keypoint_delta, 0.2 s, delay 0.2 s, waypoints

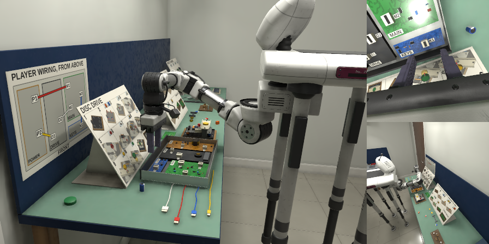R -92 381 930, 1 100 0, -32 0 -95, 47. Base. Camera 1312, 1 30 95, 100 -2 0

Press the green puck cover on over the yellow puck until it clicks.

R451500410498500500498500500 B500500499
